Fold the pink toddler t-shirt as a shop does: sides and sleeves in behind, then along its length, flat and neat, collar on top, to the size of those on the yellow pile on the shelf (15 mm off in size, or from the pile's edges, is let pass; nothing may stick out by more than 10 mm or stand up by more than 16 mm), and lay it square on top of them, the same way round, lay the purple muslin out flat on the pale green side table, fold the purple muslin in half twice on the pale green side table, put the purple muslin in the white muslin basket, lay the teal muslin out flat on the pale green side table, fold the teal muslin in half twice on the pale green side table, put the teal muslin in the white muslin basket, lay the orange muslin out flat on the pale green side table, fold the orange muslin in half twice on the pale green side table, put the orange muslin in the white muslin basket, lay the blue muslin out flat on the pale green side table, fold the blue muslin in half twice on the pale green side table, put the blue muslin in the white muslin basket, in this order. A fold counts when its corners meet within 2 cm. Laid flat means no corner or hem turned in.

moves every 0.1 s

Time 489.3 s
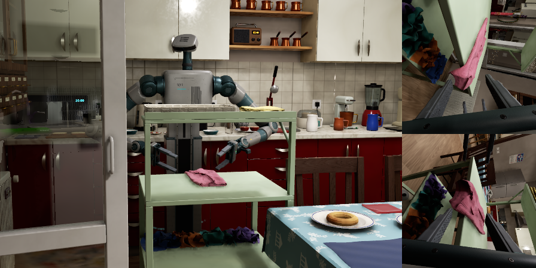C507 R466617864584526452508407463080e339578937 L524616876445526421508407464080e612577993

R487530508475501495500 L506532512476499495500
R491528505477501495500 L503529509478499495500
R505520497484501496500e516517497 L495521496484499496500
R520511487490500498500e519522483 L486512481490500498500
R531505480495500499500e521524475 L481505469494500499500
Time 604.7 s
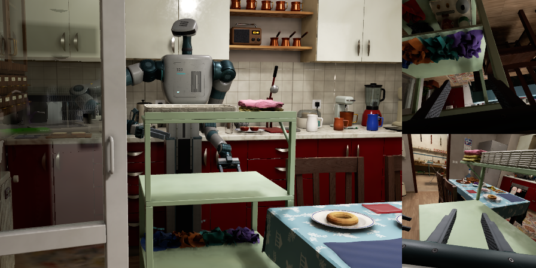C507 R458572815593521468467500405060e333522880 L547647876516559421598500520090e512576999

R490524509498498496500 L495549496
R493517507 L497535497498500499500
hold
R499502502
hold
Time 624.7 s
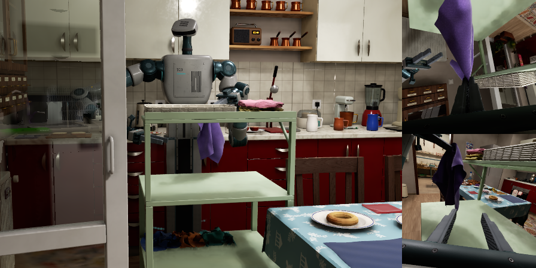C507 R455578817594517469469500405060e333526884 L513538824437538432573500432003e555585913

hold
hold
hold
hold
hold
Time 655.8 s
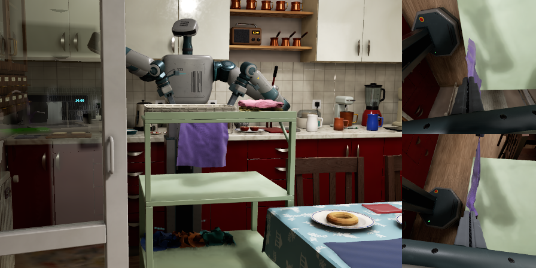C507 R471547833539590521520514403002e369454842 L532547845456590504520514403002e611536891

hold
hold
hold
R503502483493500499500 L504501483493500499500e504493500
R507504465485500497500 L508504465486500497500
R510506450479500496500 L512506450480500496500
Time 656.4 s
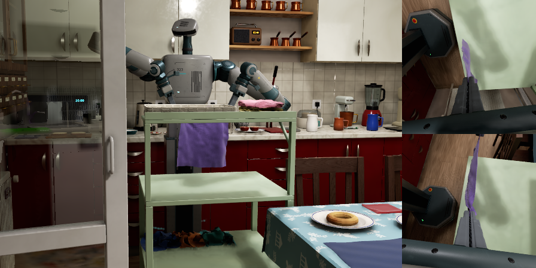C507 R473548827540590513520505402002e370454841 L533547839458590497520506402002e611535891

R511507444477500495500e502511495 L513507445477500495500
R511506442476500495500e503513494 L513507443476500495500
R511506442476500495500e504515493 L513506443475500495500
R511505444476500495500e504519492 L512505443475500495500
R512505444476500495500e504523491 L512505444475500495500
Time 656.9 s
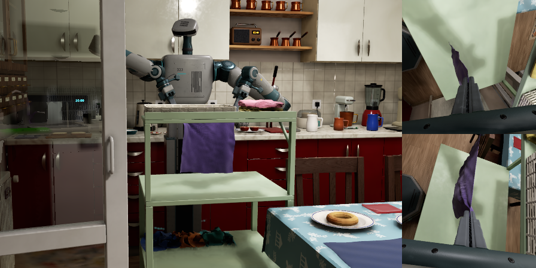C507 R477551803546588485520473406002e372457839 L539551816463587468519474405002e611536892

R512505445476500494500e504525491 L512505444475500495500
R512505444475501494500 L512505444475500495500
R512505445475501494500 L512505444475500495500
R511506449477501495500 L511506448476499496500
R507510467482500496500 L507510467482499497500
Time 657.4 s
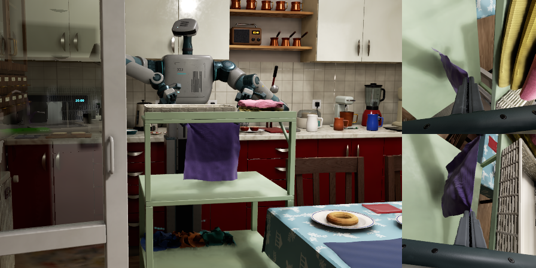C507 R482553781551575459517444419002e373468836 L543553794468575442516444419002e610541894

R502514488488500497500 L503515488488499498500
R498518505493500498500 L499519505492500498500
R496521514495500498500e491530502 L497522514495500499500
R496524520496500499500 L495524520495500499500
R495527525496500499500 L495527525496500500500e504518528
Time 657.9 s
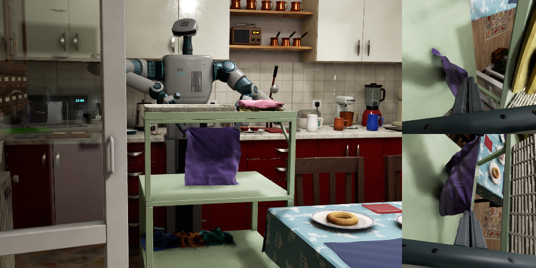C507 R481562783553569452516435425002e369481836 L543562796470569434515435425002e610548901

R494529529496500499500 L494529529496500499500e505518532
R494530531496500499500 L494529531496500499500
R493530531495500499500 L493530532496500499500
R493530531496500499500 L493530532496500499500
R494527528496500499500e488545514 L494527528
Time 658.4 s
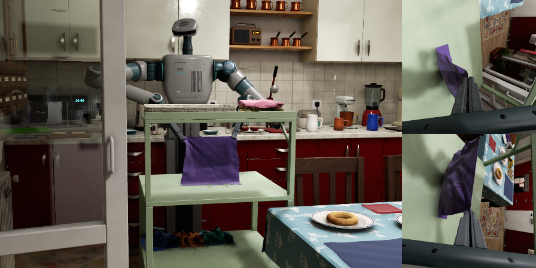C507 R479574795554566448515431429002e364497839 L540574808471566430514431429002e611556915

R495523525497500499500e489543515 L495523525497500500500
R496520522497500499500e487554522 L495520522497500500500
R497518520497500499500e486561528 L496519521
R496518519497500499500e486568535 L496517519498500499500
R496516518e488570541 L496516518498500499500
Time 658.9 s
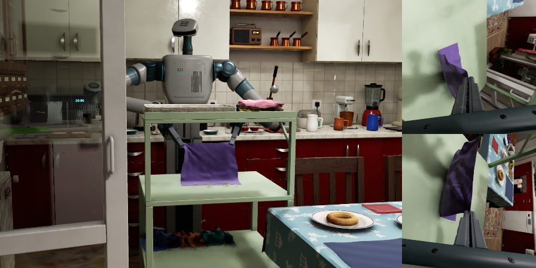C507 R478583803555564446515429431002e359518848 L539582816471564428514429431002e611561926

R496516518497501499500e492571545 L496516518498500499500
R496516517497501499500e495571550 L497517518498500500500
R495516517497501499500e499570554 L497516518497500500500
R496516517497500499500e503569558 L497516518
R495517519497500499500e509569564 L496516519497500500500
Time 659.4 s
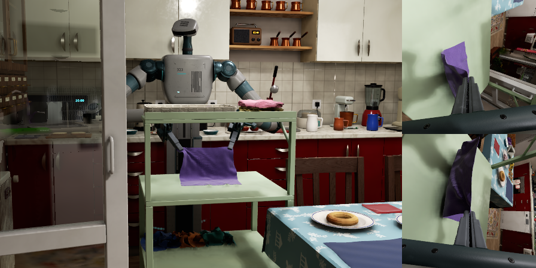C507 R476589810556562444514427433002e357546868 L537589823472562426514427433002e610565935

R495518519497501499500e514568570 L496518520
R494519520497501499500e520565575 L495519521497500499500
R494522522496501500500e527564583 L495521523497500499500
R493525525496501500500e533560590 L494524526497500499500
R494521522e529545575 L496520522
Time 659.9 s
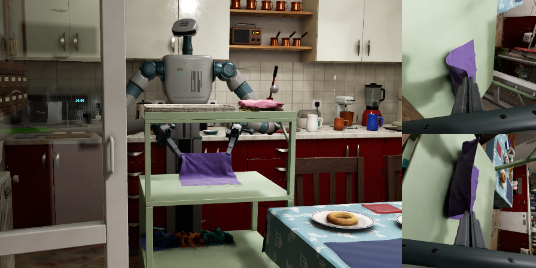C507 R474598819556559442514424436002e364572898 L535598832472559424513424436002e608568946

R495513514 L497512514498500500500
L499505506499500500500
R499502501499501500500
hold
hold
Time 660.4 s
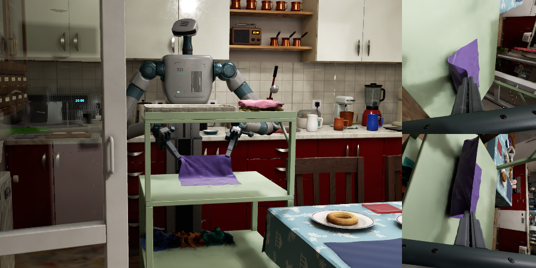C507 R473601821555558441513423437002e369578910 L535600834472558424513424437002e607569951

hold
hold
R498506508499500500500e508508519 L499506508499500499500
R496513515498500500500e514514539 L498513515498500499500
R494519522498500499500e518517554 L498519522497500499500
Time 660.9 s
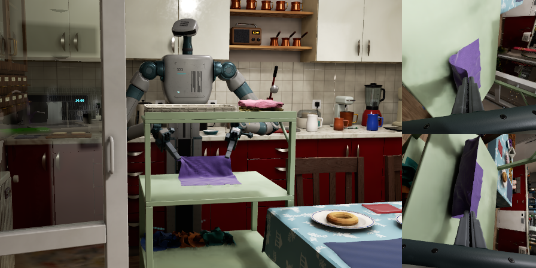C507 R473603823556558440513423438002e370580915 L535603836472558423512423437002e607570953

R492520524497500499500e518514558 L498521525496500499500
R492521524497501499500e516510555 L498521525496499499500
R492522522496501500500e513506550 L498522523496499499500
R493520519e509503541 L498519520
R494517517497500500500e506500534 L499517518498500499500
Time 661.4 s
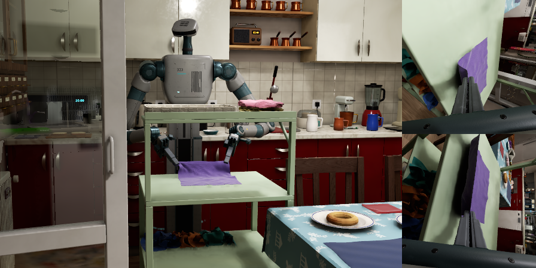C507 R470611832556555438512420441002e376584936 L534611845473554420512420441002e603572966

R494515515e505499528 L499515516498500499500
R494514514498500499500e507499528 L500515515498500499500
R494514513e510500529 L499514514
R494513513497501500500e512501529 L500513514498500500500
R495512511e512500526 L500512512498499500500
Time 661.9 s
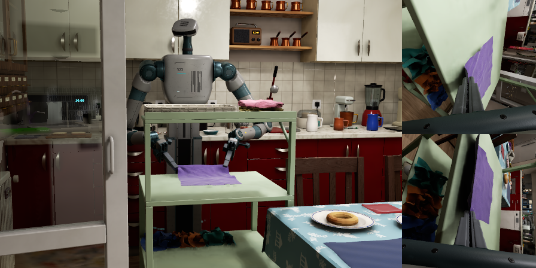C507 R468617838556553436512419443002e379584947 L533617851473552419512419443002e600573974

R495510509498500500500e510500521 L501510510498499499500
R496508507498500500500e508499517 L501508508498499499500
R495507506e506499514 L501507507498500499500
Re504499510 L501506505
R497502502 L502503503
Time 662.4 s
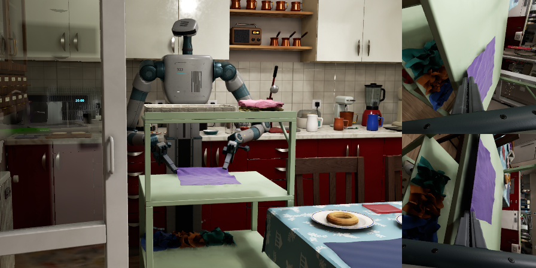C507 R468621840557551435512417445002e383584955 L533621854473550418511417445002e597573979

hold
hold
hold
R499498499499500499500e502501502 L500498499
R500497499e506502503 L499497498500499499500
R501497498e510503505 L498496497
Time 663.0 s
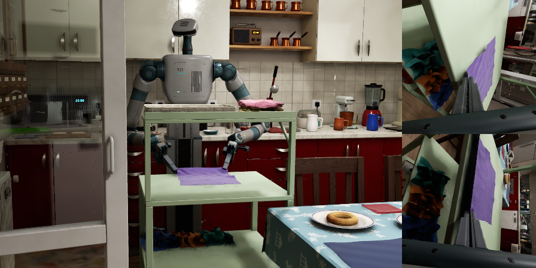C507 R468621840557551435511417445002e384584956 L532621854473551418511417445002e596574979

R502496499499501500500e512503505 L498495497
Re510502504 L498496498
hold
hold
hold
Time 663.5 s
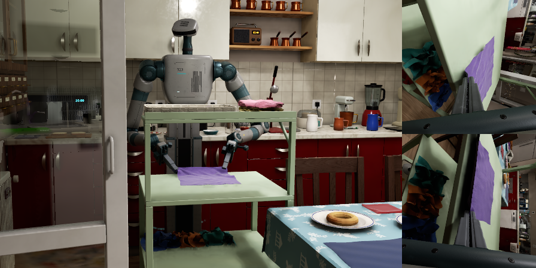C507 R469620840556550434511417446002e387585957 L532620853474551418511417445002e596574978

R501498500501499499520e503501500 L499499501500500500520
Re506502501 L498498501
L498498501500500501500
R501499501
R498499504 L500499504
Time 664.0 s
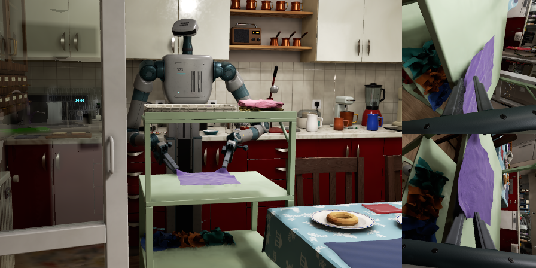C507 R469620840557550435511417445022e389585957 L531620853474551418512417445022e596574978

R496499506e502498509 L501499507
R493499508e503497512 L502499510
R493498509e505497514 L503498511
R492498508e503497513 L504498511
R492498509e502497513 L504499511
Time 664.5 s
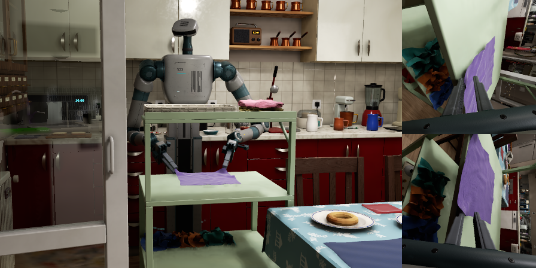C507 R467620842557550435511417445022e389584961 L532620856474551418512417445022e596573981

R489498511 L504498514
R487498515 L505498518
R485498518 L506497522
R485498518 L506497522
R489497513 L504497516
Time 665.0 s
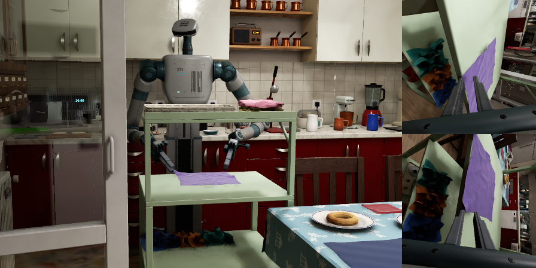C507 R462619848557551435511417445022e386581968 L535619863474551418512417445022e598569988

hold
hold
R499500500 L500500501
hold
hold
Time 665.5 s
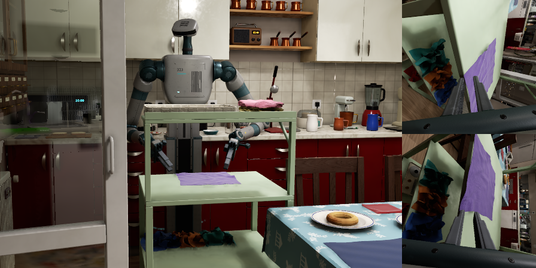C507 R460619850557550435511417445022e384579969 L535619865474551418512417445022e598568991

hold
hold
R499500499
hold
hold
R499500500
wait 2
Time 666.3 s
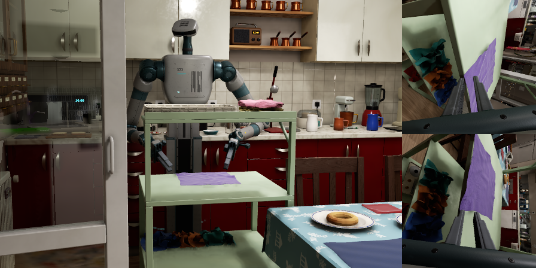C507 R460619849557550435511417445022e384579969 L535619865474551418512417445022e598568991

R502489493506499501506 L502489491506501502506e523493473
R504479485513499502500 L503478482513501504500e541487448
R506469477519498503500 L505469475518502505500
R507468474521498504500 L505469473521503506500
R507472470522498503500 L505473471522503506500
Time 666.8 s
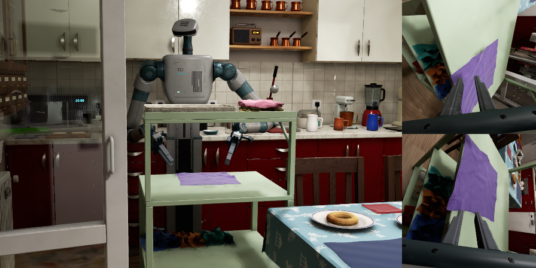C507 R462610842557564447514430430028e387585955 L537610857469563429516429431028e610564973

R508476467522498503500 L505476468521503506500
R509479464522498502500e516512404 L505479465521503507500
R509481463522498502500e519505404 L505481462521502507500
R509481463521499502500 L506481461521502507500
R509481462521499502500 L505481461520502507500
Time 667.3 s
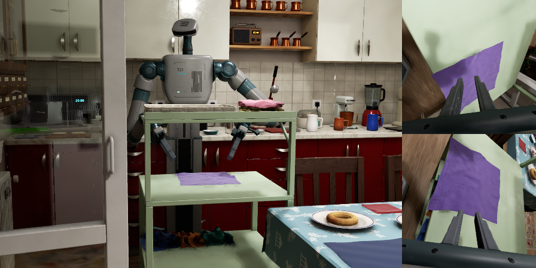C507 R466602827555578470517454413028e394590918 L539603842461578451519454413028e619557943

R510481463521499502500 L505480462520502507500
R510481462521498501500e507476411 L504480462520502508500
R510481462521498501500e497466412 L504480462520502508500
R508482464520498501500e490461418 L504481464519502507500
R504486474515499501500e493469442 L502485474514501505500
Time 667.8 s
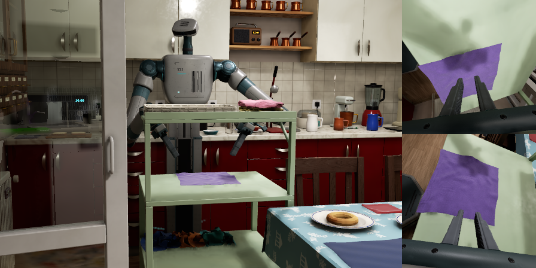C507 R471596812554584495520482404028e396580883 L542596827452584474520482404028e617551919

Re496481468
hold
hold
hold
hold
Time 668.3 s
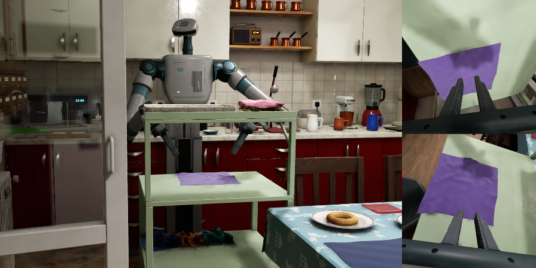C507 R471594810554584499520486403028e395576876 L542594825451584478520486403028e616550913

L500500499
R501501499 L500501498
R504508492502501500500 L500508489501500500500
R508517483504501501500 L500517479503500501500
R510524475505500501500 L501524470505500502500
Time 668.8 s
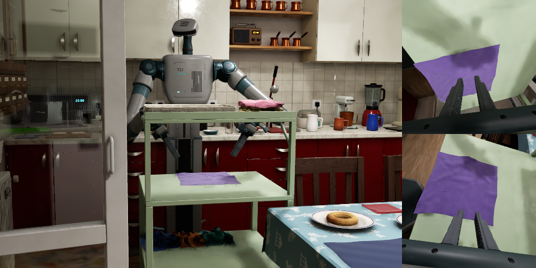C507 R472598807554584501520489403028e397575874 L542597820450584480520488403028e614550911

R512527471506500500500 L501528466506500502500
R512528471506500500500 L501528465506500502500
R512527472506501500500e526490478 L501527466505500501500
R511527472505501501500 L501527466505500501500
R512527473505501501500 L501527467505500501500
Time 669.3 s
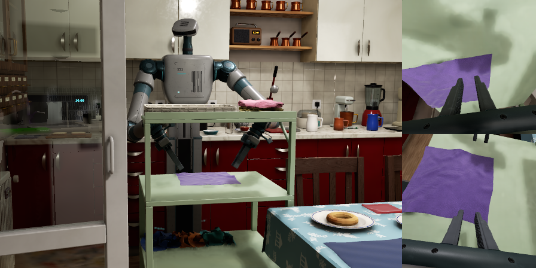C507 R477609795554584509520498402028e405571865 L543609806447584487520498402028e603552898

R511527477 L501527471
R509526481 L500525476
R507525485 L500524480
R506522488499500500500 L500522483
R505518492 L500518489
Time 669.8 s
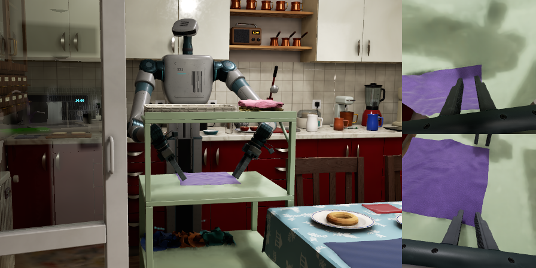C507 R481620787553584511520500402028e412567859 L543619796447584490520500402028e593552888

R503513496 L499513495
R500509499 L500509498
R499507501 L499507500
R499504501
hold
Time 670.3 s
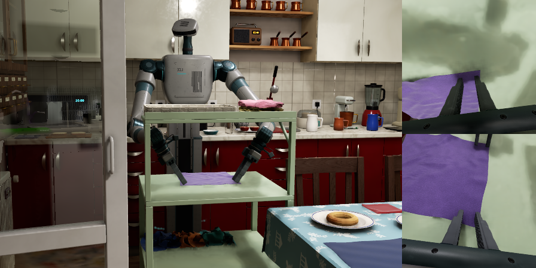C507 R481623786553584511520500402028e414567859 L543623795447584489520500402028e590553886

hold
hold
R500500498 L500500500
R501500495 L501500498
R501500492 L501500496
R501500490 L502500495
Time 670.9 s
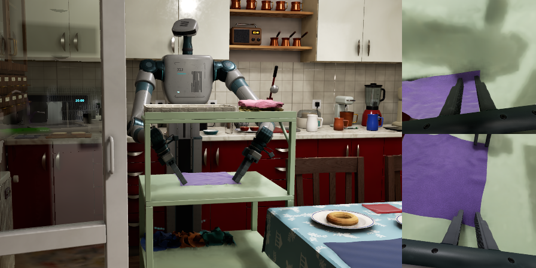C507 R482623785553584511520500402028e414566858 L543623794447584489520500402028e589553886

R501500490500500500500 L502500494500499500500
R502500490 L502500494
R502500491 L502500495
R502499491 L502499495500500500500
R502493492e510491491 L501493496
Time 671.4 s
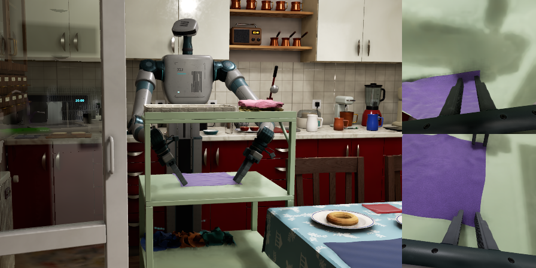C507 R482623780553584511520500402028e417562854 L544623792447584489520500402028e588552884

R501485495e507493492 L500485497
R501477496e504493493 L500477499
R500474498e501493493 L500474500
R500480500e501494494 L500480501
Re502496495
